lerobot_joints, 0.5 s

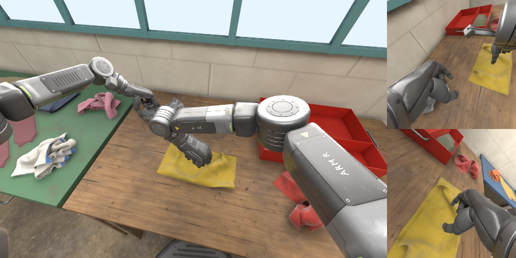R joints 86 -7 -106 71 -91 111 2, 410 13 845, 0 -1 -100, -21 -98 1, 36, tips 15 11 124, 15 82 125, 7 43 74, -10 41 66, -21 39 59. L joints 92 45 -100 69 132 -61 -38, 543 212 937, -28 -20 -94, -57 82 0, 21, tips 15 -22 124, 15 -72 125, 6 -44 74, -10 -40 66, -21 -39 59. Torso joints 290. Base. Head 4 46. Camera 94 8 1378, 66 5 -75, 7 -100 0
{"right_j1.pos": 85.7, "right_j2.pos": -7.0, "right_j3.pos": -105.9, "right_j4.pos": 71.4, "right_j5.pos": -90.9, "right_j6.pos": 110.9, "right_j7.pos": 1.6, "right_grip.pos": 38, "right_thumb_x.pos": 14.5, "right_thumb_y.pos": 11.5, "right_thumb_z.pos": 124.1, "right_index_x.pos": 15.0, "right_index_y.pos": 81.8, "right_index_z.pos": 125.3, "right_middle_x.pos": 6.6, "right_middle_y.pos": 43.2, "right_middle_z.pos": 74.5, "right_ring_x.pos": -10.0, "right_ring_y.pos": 40.6, "right_ring_z.pos": 66.0, "right_little_x.pos": -21.4, "right_little_y.pos": 39.2, "right_little_z.pos": 59.3, "left_j1.pos": 92.4, "left_j2.pos": 45.4, "left_j3.pos": -100.3, "left_j4.pos": 69.3, "left_j5.pos": 132.5, "left_j6.pos": -60.6, "left_j7.pos": -38.4, "left_grip.pos": 22, "left_thumb_x.pos": 14.7, "left_thumb_y.pos": -21.9, "left_thumb_z.pos": 124.4, "left_index_x.pos": 15.3, "left_index_y.pos": -71.8, "left_index_z.pos": 125.3, "left_middle_x.pos": 6.1, "left_middle_y.pos": -43.6, "left_middle_z.pos": 74.2, "left_ring_x.pos": -10.2, "left_ring_y.pos": -40.0, "left_ring_z.pos": 66.0, "left_little_x.pos": -21.1, "left_little_y.pos": -39.4, "left_little_z.pos": 59.1, "t1.pos": 290.2, "forward.pos": 0.0, "left.pos": 0.0, "turn_left.pos": 0.0, "pan.pos": 4.0, "tilt.pos": 46.0}

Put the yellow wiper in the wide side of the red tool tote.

{"right_j1.pos": 80.7, "right_j2.pos": -7.1, "right_j3.pos": -104.1, "right_j4.pos": 68.9, "right_j5.pos": -96.6, "right_j6.pos": 111.4, "right_j7.pos": 0.4, "right_grip.pos": 38, "right_thumb_x.pos": 14.7, "right_thumb_y.pos": 11.2, "right_thumb_z.pos": 124.1, "right_index_x.pos": 15.1, "right_index_y.pos": 81.5, "right_index_z.pos": 125.3, "right_middle_x.pos": 6.6, "right_middle_y.pos": 43.2, "right_middle_z.pos": 74.5, "right_ring_x.pos": -10.0, "right_ring_y.pos": 40.6, "right_ring_z.pos": 65.8, "right_little_x.pos": -20.7, "right_little_y.pos": 39.5, "right_little_z.pos": 58.4, "left_j1.pos": 92.3, "left_j2.pos": 45.3, "left_j3.pos": -100.3, "left_j4.pos": 69.3, "left_j5.pos": 132.5, "left_j6.pos": -60.6, "left_j7.pos": -38.5, "left_grip.pos": 22, "left_thumb_x.pos": 14.8, "left_thumb_y.pos": -21.6, "left_thumb_z.pos": 124.4, "left_index_x.pos": 15.2, "left_index_y.pos": -71.9, "left_index_z.pos": 125.3, "left_middle_x.pos": 6.0, "left_middle_y.pos": -43.5, "left_middle_z.pos": 74.2, "left_ring_x.pos": -10.3, "left_ring_y.pos": -39.9, "left_ring_z.pos": 66.0, "left_little_x.pos": -21.5, "left_little_y.pos": -39.6, "left_little_z.pos": 58.6, "t1.pos": 290.7, "forward.pos": 0.0, "left.pos": 0.0, "turn_left.pos": 0.0, "pan.pos": 4.1, "tilt.pos": 46.1}
